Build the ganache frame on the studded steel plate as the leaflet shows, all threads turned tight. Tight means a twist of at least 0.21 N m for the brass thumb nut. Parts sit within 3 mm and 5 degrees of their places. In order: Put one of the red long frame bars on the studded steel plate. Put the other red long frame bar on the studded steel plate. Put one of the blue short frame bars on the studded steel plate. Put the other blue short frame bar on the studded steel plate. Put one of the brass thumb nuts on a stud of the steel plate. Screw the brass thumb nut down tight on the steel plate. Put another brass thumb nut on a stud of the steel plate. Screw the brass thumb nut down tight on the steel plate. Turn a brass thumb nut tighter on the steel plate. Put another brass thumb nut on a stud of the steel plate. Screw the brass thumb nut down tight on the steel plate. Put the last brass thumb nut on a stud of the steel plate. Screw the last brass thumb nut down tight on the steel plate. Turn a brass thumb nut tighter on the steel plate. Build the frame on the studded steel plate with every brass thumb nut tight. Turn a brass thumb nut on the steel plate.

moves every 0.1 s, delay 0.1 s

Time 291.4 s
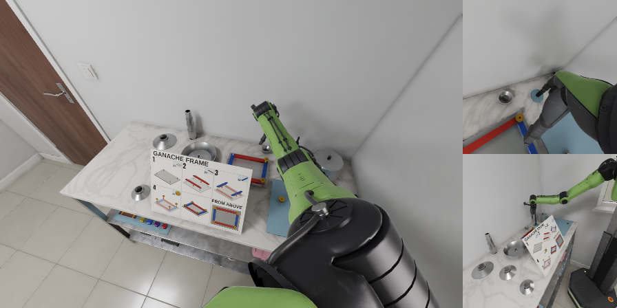C549 R549656411490599501594509534072t515487623i515605624m506544575r490541566e546605328 E462548

R500482500e499479500
R500489499e499484500
Re499493500
R500499500
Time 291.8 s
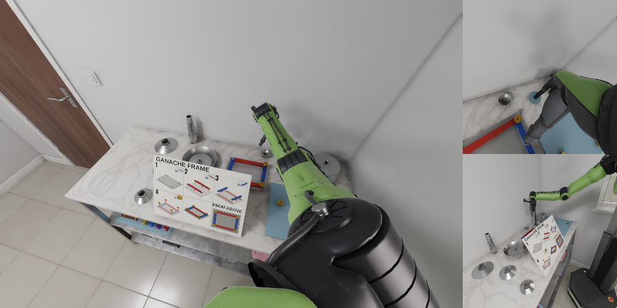C549 R549658411489599501594510534072t515487623i515605624m506544575r490541566e545605328 E462548

hold
hold
hold
R498507495501496498500t500505501i499495501
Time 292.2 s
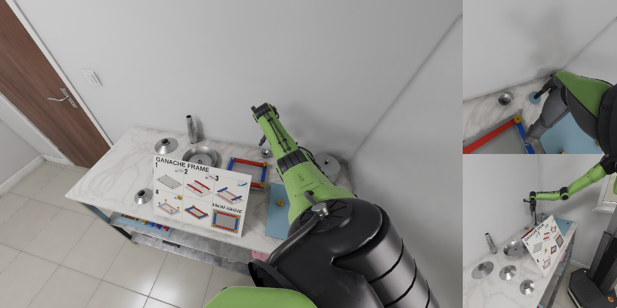C549 R549658411489599501594510534072t515487623i515605624m506544575r490541566e545604328 E462548

R496516489502492497500t500512502i499489502
R497525483503488495500t500513501i500488501
R499528480504485495500t500513500i500487500
R501529479504483495500t500510500i500489500
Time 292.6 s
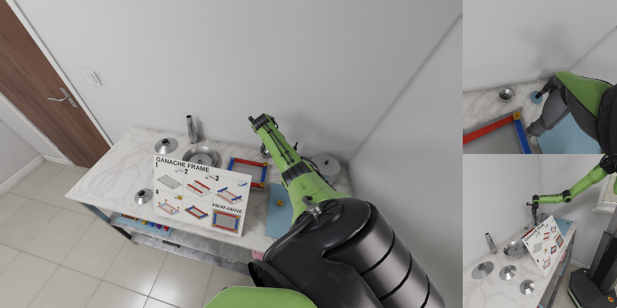C549 R548666406494600504588504547054t515500625i515593626m506544575r490541566e549610322 E462548

R501528480503482496500t500512500i500488500
R494527475502482497500t500514500i500488500
R486526469500482499500t500506500i500496500m500500499
R481524462499482500500t501516498i502486498m500500497r500500498
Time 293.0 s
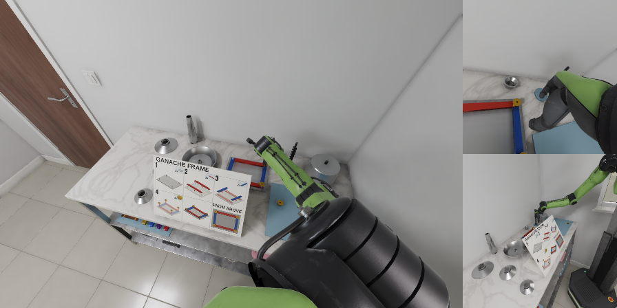C549 R547678395498600506573497569032t515514624i515579625m506544575r490541566e559618309 E462548

R481523459499482500500t500502500i500497500m501500500r500499500
R484523464499484501500t500502500m500500501
R488522474499487502500r500500501
R492520486499491502500
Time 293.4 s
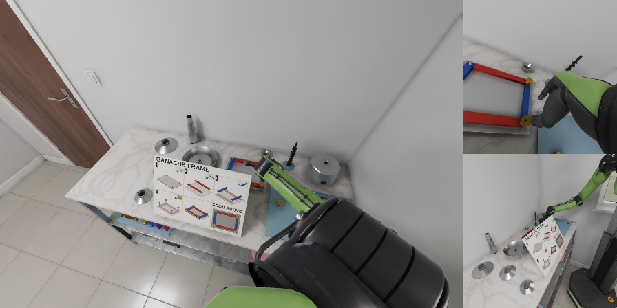C549 R541687380496600504553498585025t515519624i515574625m506544574r490540566e567623295 E462548

R497517495499495501500
R499510500500498501500
R499503500
hold
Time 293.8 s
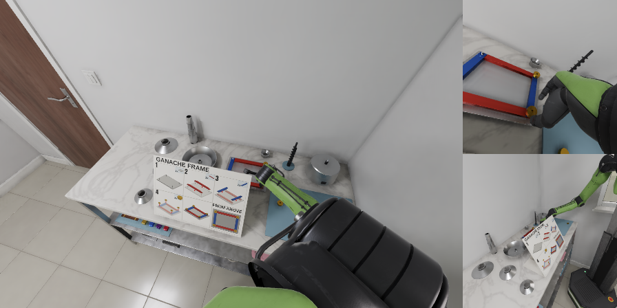C549 R540693377494600504547500588026t515519624i515575625m506544574r490540566e567625291 E462548

hold
hold
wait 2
R500501500
hold
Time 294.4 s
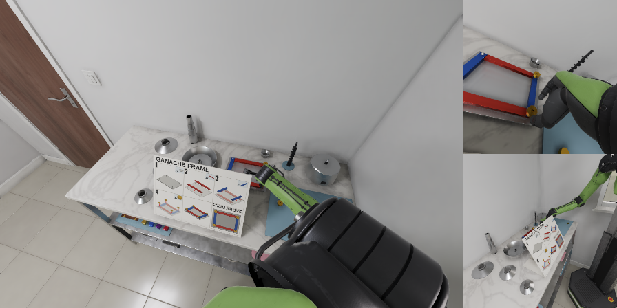C549 R540693377494600503547500588026t515519624i515575625m506544574r490540566e567625291 E462548

hold
hold
R499502500499497498500
R498504501499495497500
R498505501499494497500
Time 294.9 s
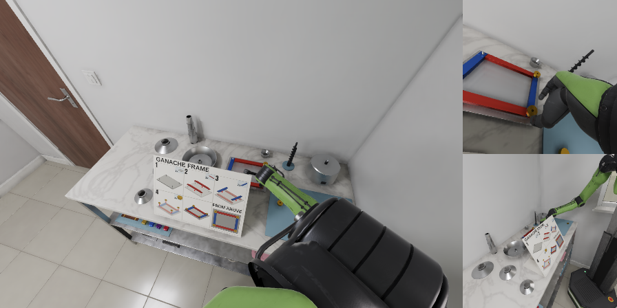C549 R540694377495600503546500589026t515519624i515575625m506544574r490540566e567625292 E462548

R499505500499494497500
R500505500499494497500
R500506500499495498500
R499508500500495499500
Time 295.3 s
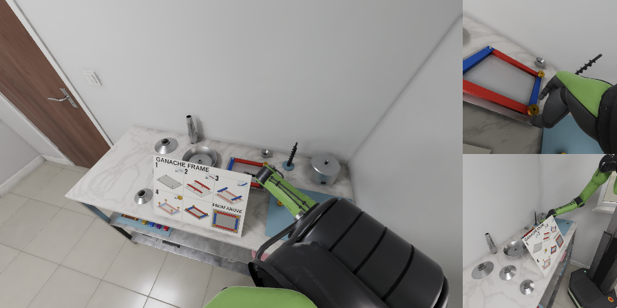C549 R539696378499600500538500593026t515519624i515575625m506544574r490540566e566625292 E462548

R499509500500496499500
R500508500500497499500
R500506500500498500500
R500505500500498500500
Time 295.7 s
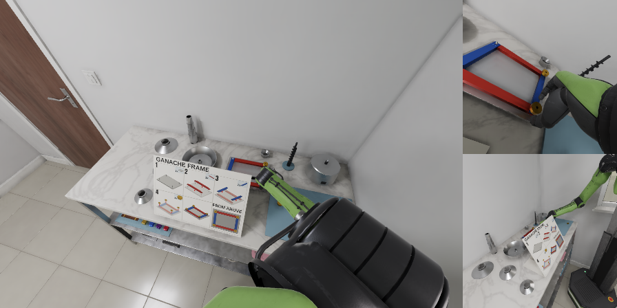C549 R539699378500600500532500595026t515519624i515575625m506544574r490540566e564626292 E462548

R500504500
hold
hold
hold
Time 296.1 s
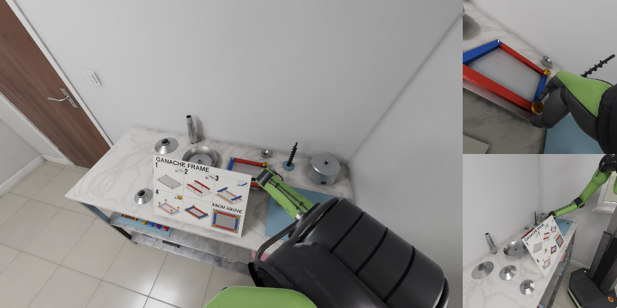C549 R539701378500600500530500595026t515519624i515575625m506544574r490540566e563627292 E462548

Rt500506500i500495500
hold
Ri500495500
Rt500504500i500494500
Rt500504500
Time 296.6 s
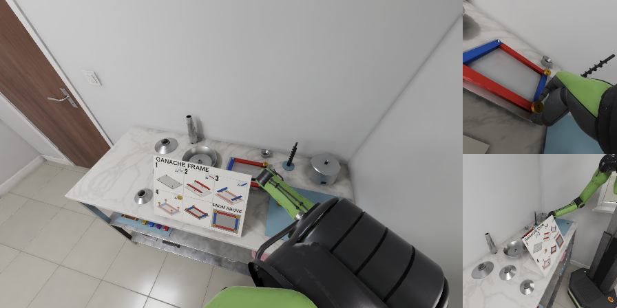C549 R539701378500600500530500595018t515524624i515570626m506544574r490540566e563627292 E462548

Rt500504500i500494500
Rt500501500i500494500
Rt500503499i500496499
Rt500507498i501492497m500500498r500500498
R500500499t501512497i502489496m500500497r500500497
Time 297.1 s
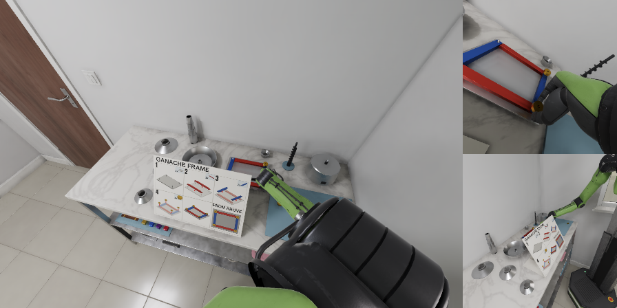C549 R539701378500600500530500595014t515526624i515566626m506544574r490540566e563627292 E462548

hold
Ri501489497m500500497r500500497
Ri501489497m500500497r500500497
Rm500500497
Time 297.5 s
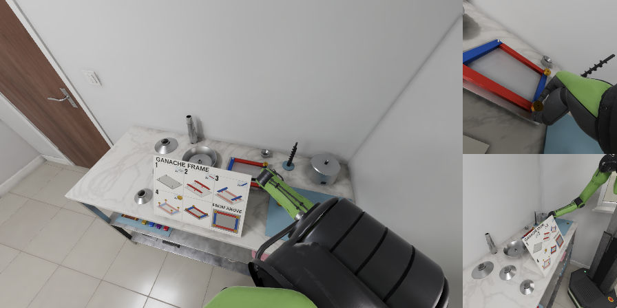C549 R539701377500600499530500595012t516528624i515566625m506544571r490540562e563627292 E462548

Rm500500497r500500497
hold
Rt500511497m500500497r500501497
hold
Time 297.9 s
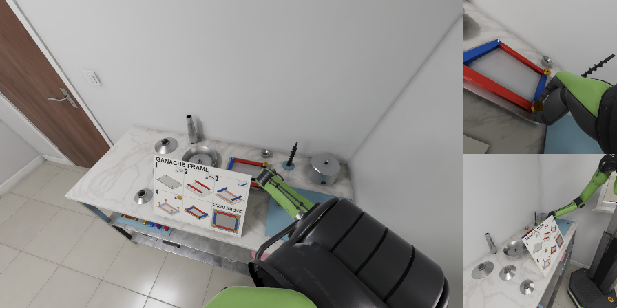C549 R539701377500600499530500595012t516528624i515565625m506544567r490540559e563627292 E462548

Rm500500497r500501498
hold
hold
Rm500501498r500501499
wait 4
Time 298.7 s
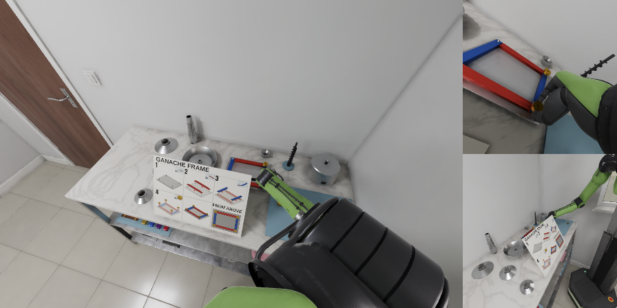C549 R539701377500600499530500595013t516528624i515566625m506545563r490542556e563627292 E462548

Rt500506498i501494498m500500501r500500501
Rt500496500i500504500m500500502r500499502
Rt498495500i501505500m500500503r500499503
Rt493497500i507503500m500500503
Rt487502500i513498500r500500502
Rt484507500i515494500m500500502r500500502
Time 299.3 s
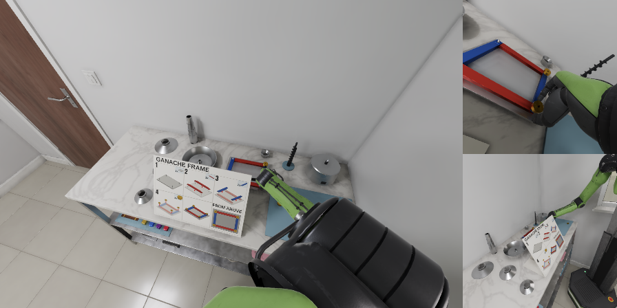C549 R539701378500600500530500595019t512524624i519570625m506545566r490542559e563627292 E462548

Rt489508500i511492500
Rt498510500i503491499m500500502
Rt506512499i495488498r500500501
Rt510513499i492487497
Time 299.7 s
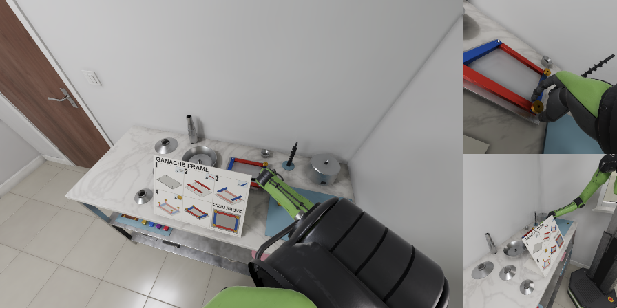C549 R539701377500600500530500595004t500533624i531560625m506545568r490542560e564627292 E462548

Rt510507500i494491498
Rt511507499i495492497
Ri494492496r500500501
Rt512507498i494492496m500500501
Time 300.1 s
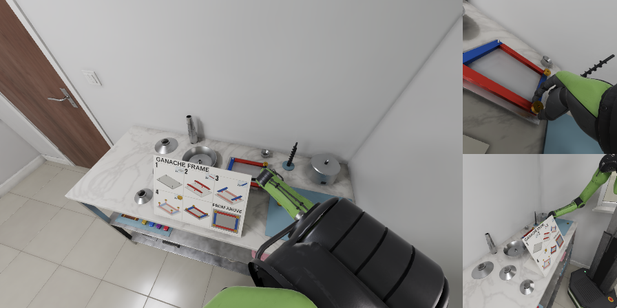C549 R539701378500600500530500595004t503533624i528560626m506545568r490542561e564627292 E462548

Rt512508497i493491496
Rt512509497i493491496
Rt512510496
Rt511512496i495489496
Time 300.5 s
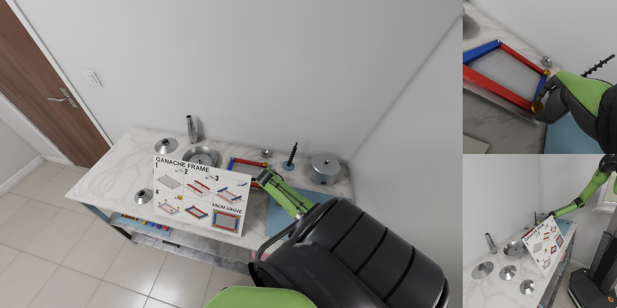C549 R539701377500600500530500595010t509529624i521564625m506545569r490542562e564627292 E462548

Rt510513496
Rt504499500i497501500
Rt502496500i498504500
Rt500495500i499505500
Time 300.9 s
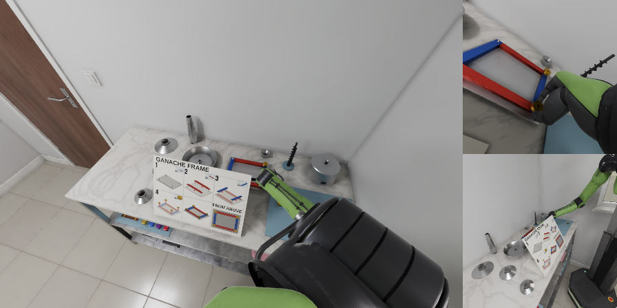C549 R539701377500600500530500595013t515527624i516566625m506545569r490542562e563627292 E462548

Rt496497500i504503500
Rt489500500i511499500
Rt485505500i515495500
Rt486508500i513493500
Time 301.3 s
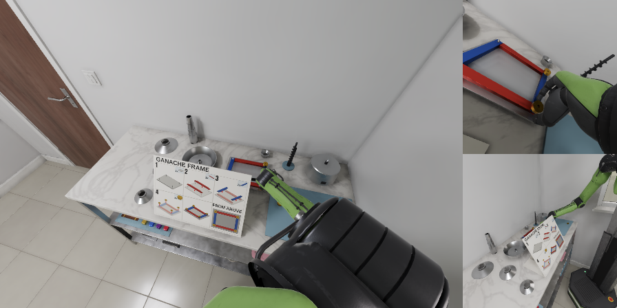C549 R539701377500600500530500595018t508524624i522569625m506545569r490542562e564627292 E462548

Rt494509500i506492500
Rt503511499i498489498
Rt509513499i493487497
Rt511508499
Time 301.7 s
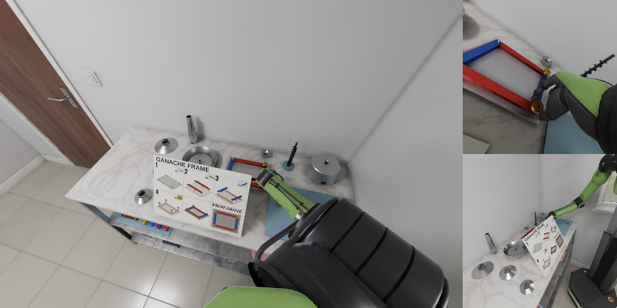C549 R539701377500600500530500595003t501534624i530559625m506545569r490542562e564627292 E462548

Ri494492497
Rt511507499
Rt511507498i494492496
Rt512508497i494492496
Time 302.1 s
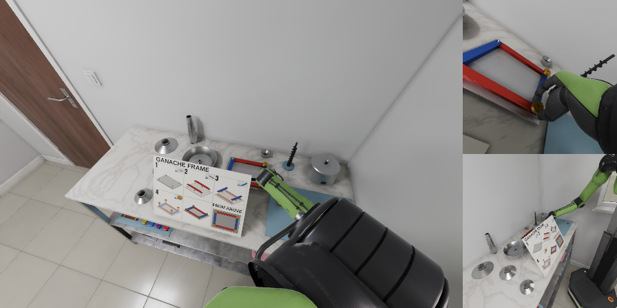C549 R539701378500600500530500595005t503533624i528560625m506545569r490542562e563627292 E462548

Rt513509497i493491496
Rt512510497i493490496
Rt511511497i493489497
Rt510512496
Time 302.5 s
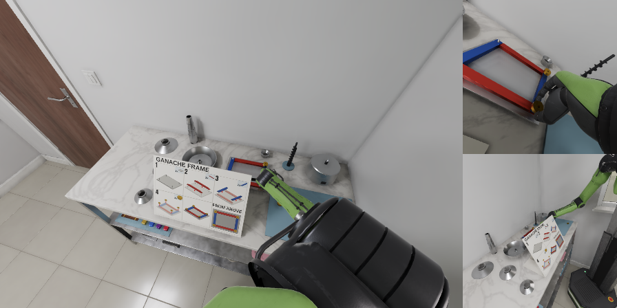C549 R539701377500600500530500595011t510529624i520564625m506545569r490542562e563627292 E462548

Rt504499500i496501500
Rt502497500i499503500
Rt501495500i500505500
Rt498496500i502504500
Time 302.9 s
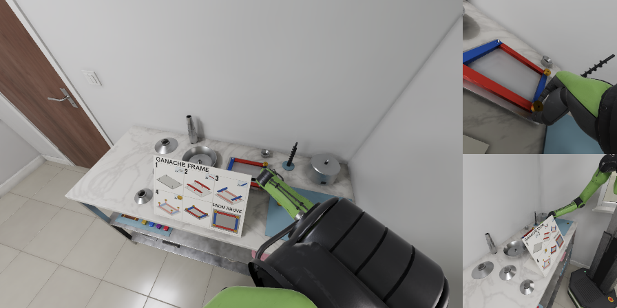C549 R539701378500600500530500595015t515526624i515567626m506545569r490542562e564627292 E462548

Rt492499500i508501500
Rt486504500i513496500
Rt485507500i515493500
Rt490508499i509492499
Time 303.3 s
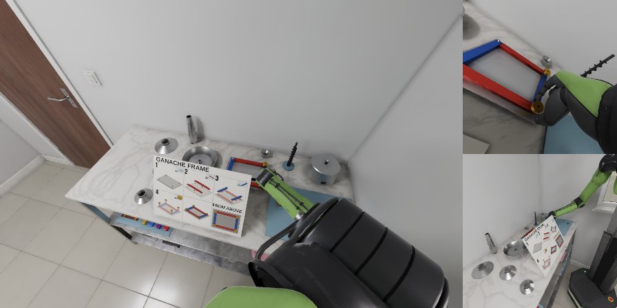C549 R539701377500600500530500595016t505525625i526568626m506545569r490542562e564627292 E462548

Rt499510499i501491498
Rt507513499i494488497
Rt510513499i493487497
Rt511507500i495491498
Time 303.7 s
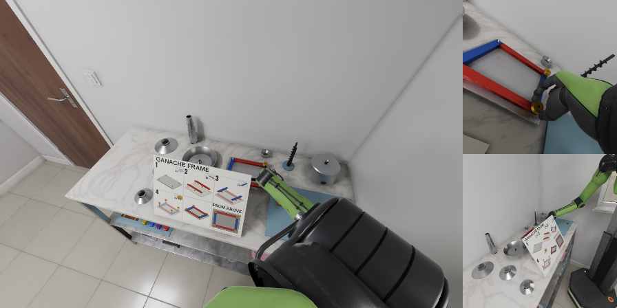C549 R539701378500600500530500595003t500535624i529559625m506545569r490542562e564627292 E462548

Rt511507499i494492497
Rt512507498
Rt512507498i493492496
Rt512508497i493491496
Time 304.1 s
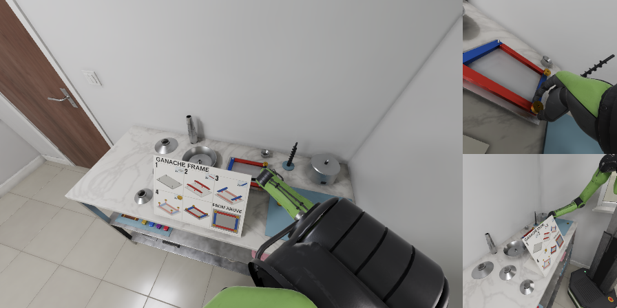C549 R539701378500600500530500595006t503532624i527561625m506545569r490542562e563626292 E462548

Rt513509497i493491496
Rt512511497i494490496
Rt511512496i496489496
hold
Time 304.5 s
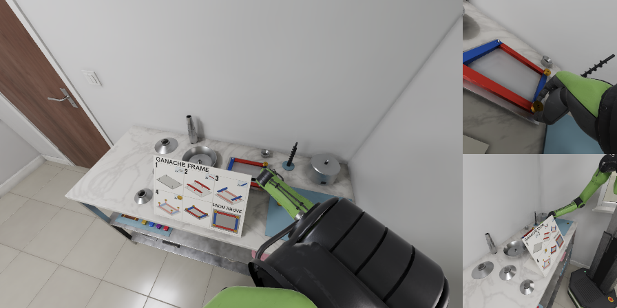C549 R539701377500600500530500595011t511529624i518565625m506545569r490542562e563627292 E462548

Rt503498500i497502500
R499500500t501495500i498505500
Rt500495500i500505500
Rt495497500i506502500
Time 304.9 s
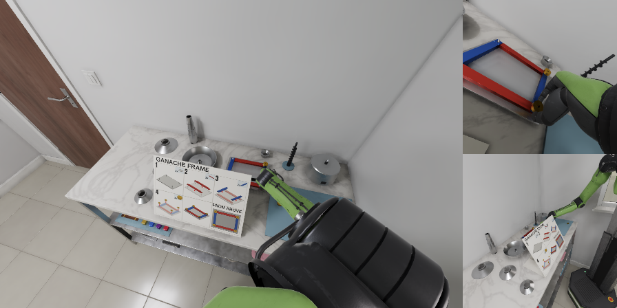C549 R539701377500600500530500595016t515526624i515568625m506545569r490542562e563627292 E462548

Rt489501500i512498500
Rt485506500i515494500
Rt488508500i511492500
Rt496510500i504491499
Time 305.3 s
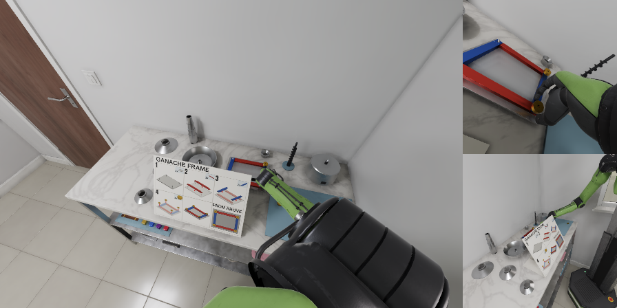C549 R539701378500600499530500595014t502527624i529566625m506545569r490542562e563627292 E462548

Rt504512499i496489498
Rt509513499i493487497
Rt511508499i494491497
hold
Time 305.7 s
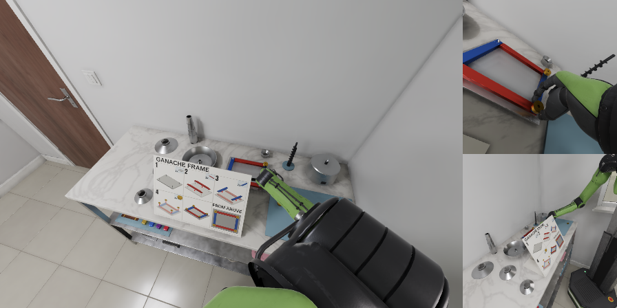C549 R539701378500600500530500595003t501534624i529559625m506545569r490542562e563627292 E462548

Rt511507499i494492497
Rt511508498i493492496
Rt512508497i493492496
Rt513509497i493491496
